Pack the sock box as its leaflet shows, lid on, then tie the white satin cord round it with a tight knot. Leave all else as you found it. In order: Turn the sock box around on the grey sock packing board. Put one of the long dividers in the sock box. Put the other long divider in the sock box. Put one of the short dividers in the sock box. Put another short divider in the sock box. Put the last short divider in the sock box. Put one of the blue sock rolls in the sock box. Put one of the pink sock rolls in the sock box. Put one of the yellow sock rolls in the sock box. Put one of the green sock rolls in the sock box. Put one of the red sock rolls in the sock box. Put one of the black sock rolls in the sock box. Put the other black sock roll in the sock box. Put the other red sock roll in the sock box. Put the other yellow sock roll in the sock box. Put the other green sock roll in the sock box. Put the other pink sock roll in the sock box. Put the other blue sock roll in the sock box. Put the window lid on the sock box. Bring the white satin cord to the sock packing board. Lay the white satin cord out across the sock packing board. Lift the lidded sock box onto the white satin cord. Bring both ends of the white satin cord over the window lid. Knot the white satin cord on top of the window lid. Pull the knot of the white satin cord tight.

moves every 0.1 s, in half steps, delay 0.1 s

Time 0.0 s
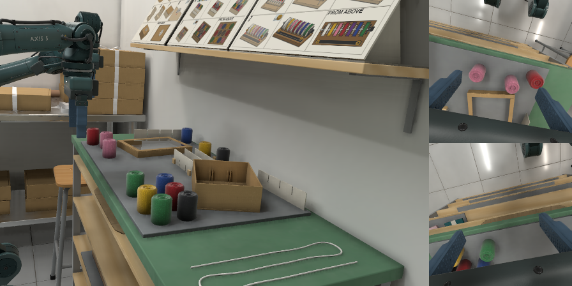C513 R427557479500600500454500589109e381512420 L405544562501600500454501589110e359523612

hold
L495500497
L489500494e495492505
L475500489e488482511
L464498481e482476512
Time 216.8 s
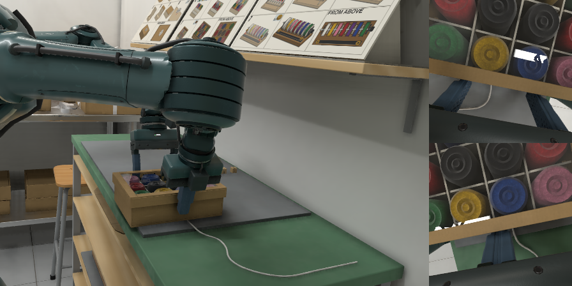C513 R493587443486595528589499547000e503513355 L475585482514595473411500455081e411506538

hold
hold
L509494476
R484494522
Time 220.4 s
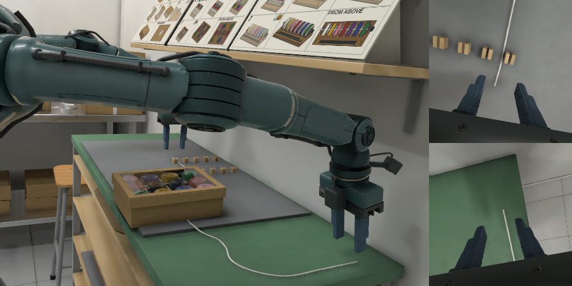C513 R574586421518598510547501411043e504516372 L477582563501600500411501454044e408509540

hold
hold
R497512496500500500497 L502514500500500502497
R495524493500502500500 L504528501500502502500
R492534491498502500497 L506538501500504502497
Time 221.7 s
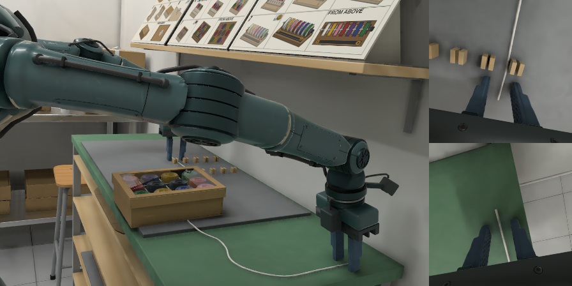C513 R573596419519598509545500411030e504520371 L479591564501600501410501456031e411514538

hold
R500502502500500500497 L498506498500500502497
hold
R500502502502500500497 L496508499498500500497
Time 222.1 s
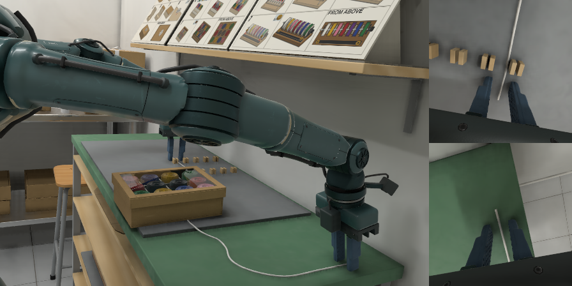C513 R572596419519598509545499411024e504520371 L479591564500600501410501456026e411514538

hold
R499502504500500502497 L498506498500500502497
hold
R498502502500498500497 L498506500500500502497
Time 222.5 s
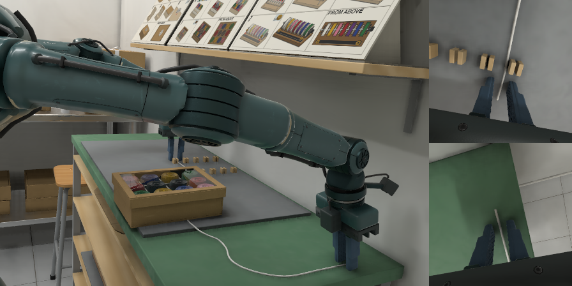C513 R572596419519598509545500411019e504520371 L478591564501600501410501456020e411514538

R500502502
R500502502500500500497 L498506500498500502497
hold
R500502502500500500497 L498506500500500502497
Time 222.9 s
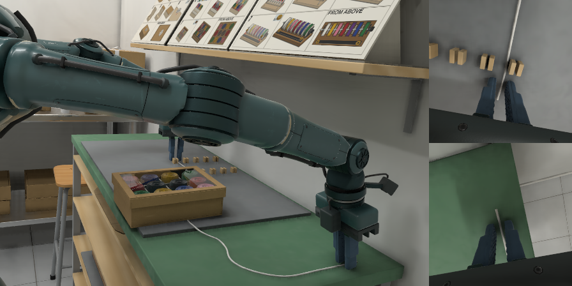C513 R572596419519598509545499411014e504520371 L478591564500600501410500456015e411515538

hold
R500502502502500500497 L498506498500500500497
hold
R500502502500500502497 L498506498498502502497
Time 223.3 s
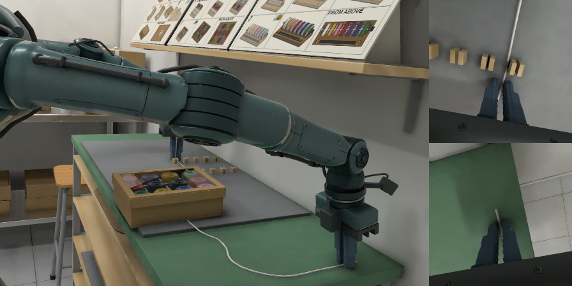C513 R572596419519598509545499411007e504520371 L479591564500600501410501456009e411514538

L498506500
R500502502500500500500 L498506500500500500497
hold
hold
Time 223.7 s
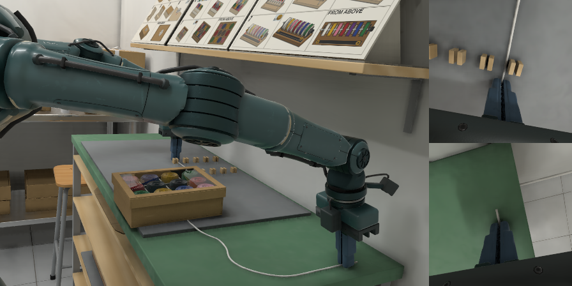C513 R572596419519598509545500411002e504520371 L478591564501600500410501456002e411514538

hold
hold
R496490503 L500502500504500497508
R491474504 L502494498504500491500
R482446500 L504462489506500487500
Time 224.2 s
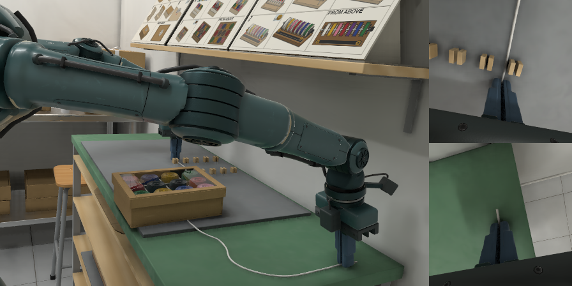C513 R572594420519598509546500411002e504518369 L478591564502600502410503456003e409513540

R467428496500496502500 L506430478509500484500
R446428482502484502500e490442420 L505414462512504479500
R426442468504470499500e484450399 L502420449512510477500
R416450458504464499500e474462391 L497430431509518482500
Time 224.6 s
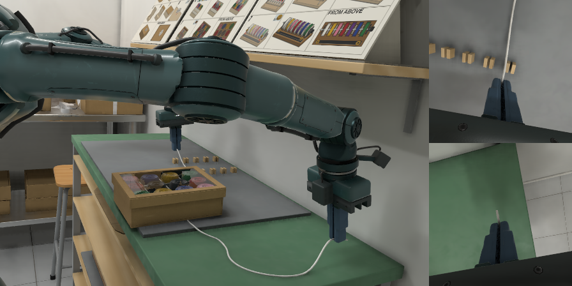C513 R563580417518598511552500415002e502507353 L479577558516598509411518459003e397503544

R414452456502464500500 L493440414504526491500
R416456456500466508500 L489448404500530502500
R418460457495466515500 L484452401496532509500e501470494
R420460459494466520500 L486452399492532512500e508468490
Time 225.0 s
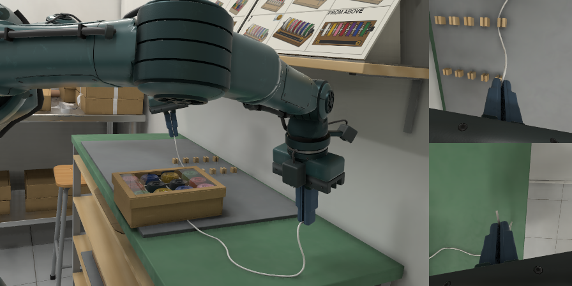C513 R547571409514598516570502429002e497504338 L477566542523597510406524475003e392498544

R420460459494468520500 L486452397492530510500
R425462460495470515500 L490454396495530503500
R434466464496472511500 L494456397497530496500
R452476475499480506500 L496462397498526498500
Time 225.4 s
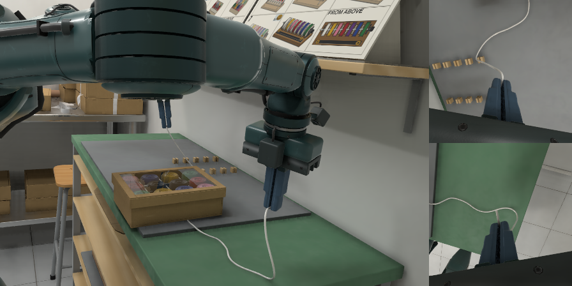C513 R529561399498599513585509448002e490502326 L474554517519598501402519499003e394491542

R473484485499488504500 L497464394498522500500e533470479
R488494492499494504500 L501468392496522503500e542466473
L503470391496522503500
L503472391496520503500
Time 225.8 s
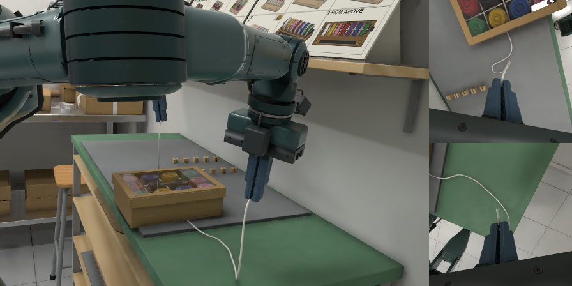C513 R524558396494599512589511455002e489502324 L474547494518598496403519516003e402485537

L503472391496520503500
L503472391496520503500
R500500500 L503472391496520503500e555472450
L505472391498520502500
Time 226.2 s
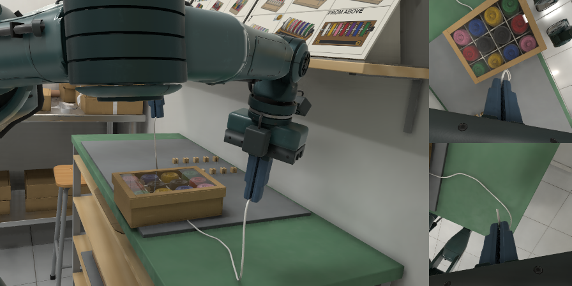C513 R524559396493599512589511455002e489502324 L474542474516598492406517528002e411481530

L505472391498520502500
L503474391496520503500
L502478398496520501500
L503504424498522500500
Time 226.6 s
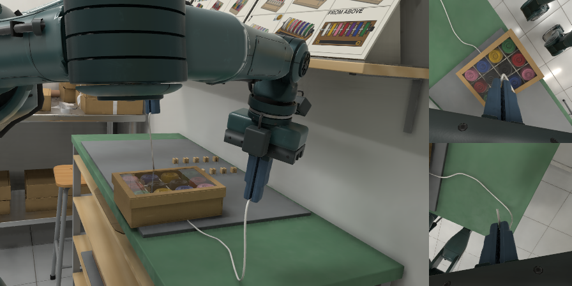C513 R524559396493599512589511455002e489502324 L475535448512599489411516543002e426476514

L506534456500526500500e529514472
L510556490500526498500
L513566512501524496500
L521564524503524495500
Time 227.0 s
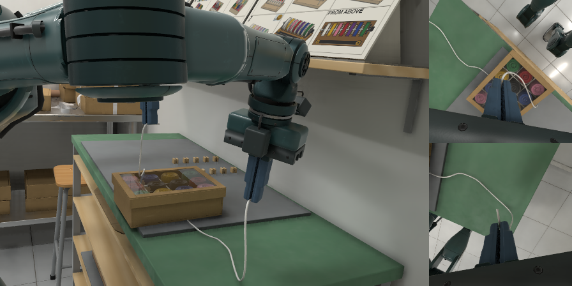C513 R524559396493599512589511455002e489502324 L476541439510599487419516557003e431479510

L532560528507526496500
L543554530509526496500
L545552532511526496500
L547548533511524496500
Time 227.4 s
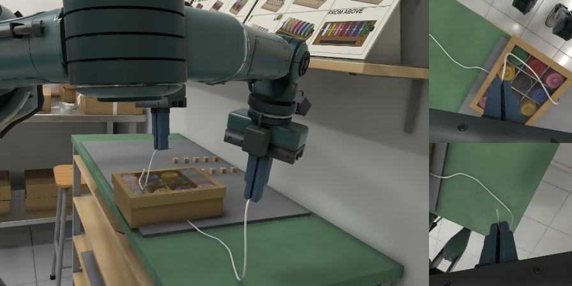C513 R524559396493599512589511455002e489502324 L482554445510599489432515572003e434487512

L547548533509524496500
L547548531509526494500e515526491
L547546531509526494500
L540540527507522496500
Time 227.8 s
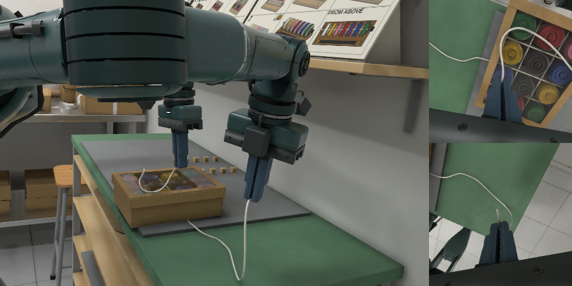C513 R524559396493599512589511455002e489502324 L492565452512599495447511584003e438494510

L533536520505518497500
L523528514504514497500
L516520509502510500518
L509510504
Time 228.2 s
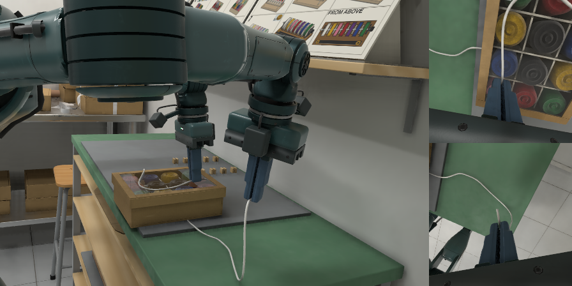C513 R524559396493599512589511455002e489502324 L500573457513599497461508592003e440500508

hold
hold
hold
hold
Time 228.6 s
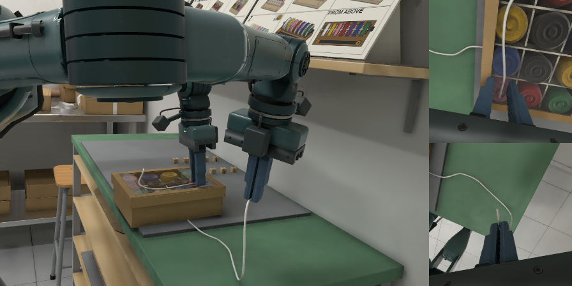C513 R524559396493599512589511455002e489502324 L501573457513599497462508592020e440500508

hold
R496496509502496498500 L498490502
R488490521502492498500e504488507 L498474502
R478482541501484496500e510480518 L495452505500498500500
R467474558503478493500 L488442511500494500500
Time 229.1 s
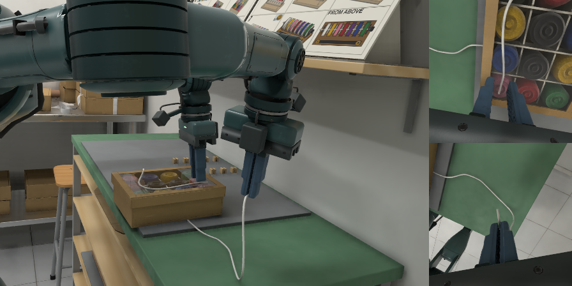C513 R522557399494599513591511459002e489501324 L501570457513599497462508592021e440499508

R458468576504472491500 L476456523496482503500
R452462585504468489500 L466476535493472505500
R449462592504466489500 L458490543491466506500
R448466590504466491500e521468563 L454494546491466506500
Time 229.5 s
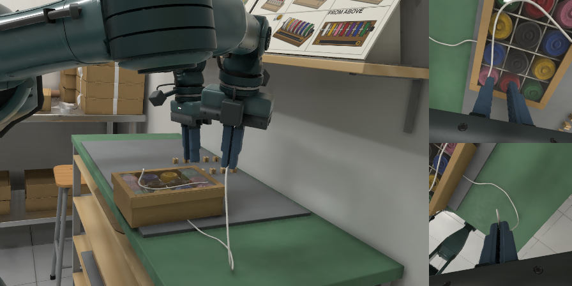C513 R511549418499599515599504483002e495495336 L494561464511599495445510583021e433493516

R452476585504468491500e519472566 L454496546493466505500
R455486580504470491500e517478566 L454496546493466507500
R458500576503474493500e515486566 L456496545493464507500
R459510571501476496500e514490569 L454496546491464508500
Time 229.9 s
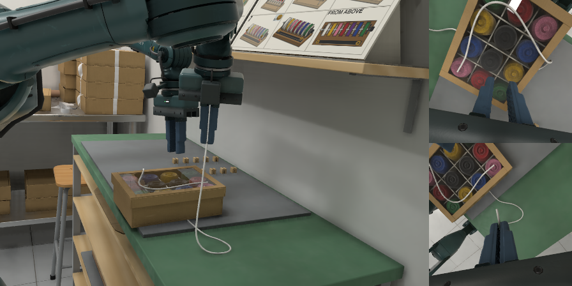C513 R501546436501599517600498506002e498490350 L484561474508599492425511566021e423492526

R461518569500478498500 L454496546491466506500
R462524567500480498500 L454496546493466505500
R462530565501480496500 L454496546493466507500e443494534
R465536560501480496500 L456494545493466507500
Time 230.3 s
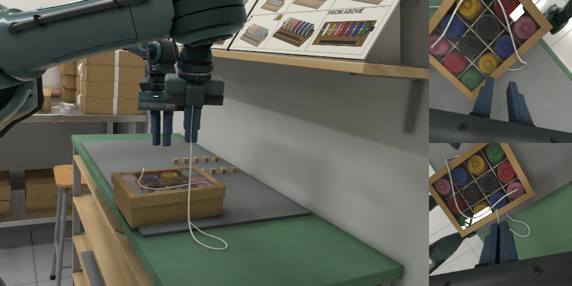C513 R494550448500599517598496520002e500490362 L475560483507599488412512546021e414492533

R468540553499482496500 L456494543493466505500
R471546549497482496500 L454496544491466506500
R472548546498484498500 L454496546491466508500
R472550544498484498500 L456496545493466507500
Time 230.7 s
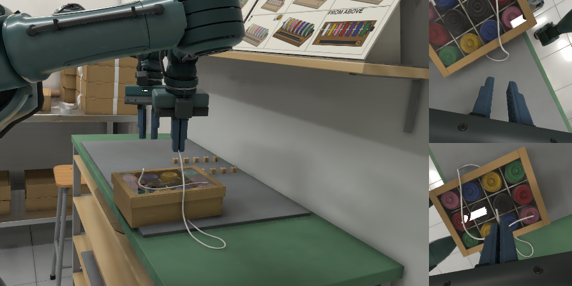C513 R486561461501599515594494535002e501494379 L464559494506598483402509519021e398493541

R474550542497484496500 L456496545493466507500
R476546542499484496500 L454494546493466505500e436506515
R478540533500488498500 L456494545493466505500
R484534522500494500500 L458496543493466505500
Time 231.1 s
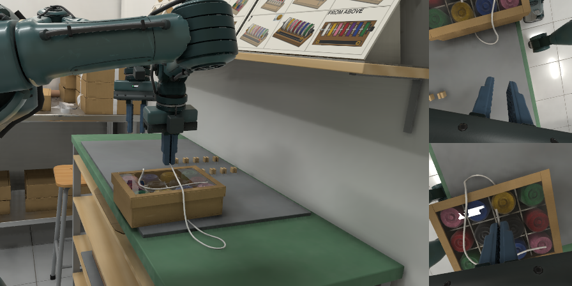C513 R480571470501599514589493545002e500499390 L455557504507598479400505493021e383495545

R489528514500498500500 L460496543493468507500
R490522510e495506517 L463496538493472507500
R495512505e497498507 L473498528495480505500
R498504502500500500518 L481498518496488503500
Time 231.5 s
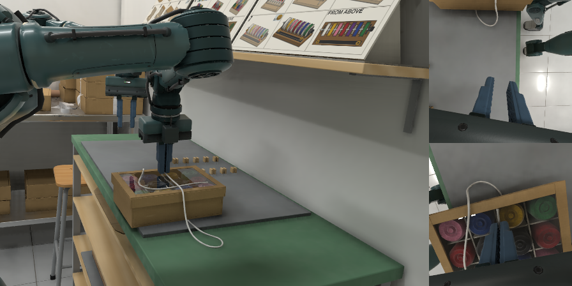C513 R478575472501599514589493546002e499501393 L448557511507597476404501473021e373498546

L491498508498494500500
L498500502500498500500
hold
hold
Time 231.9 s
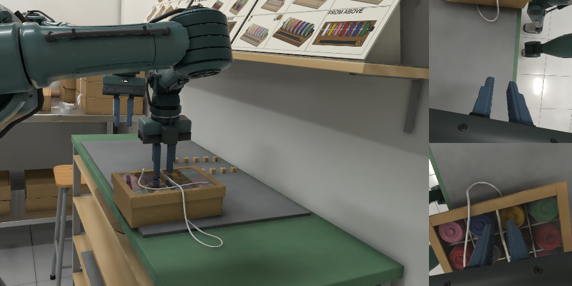C513 R478575472501599514589493546020e499501394 L446557513508597475405500470021e369499547

hold
R500486500
R502472500
R505452493500496500500
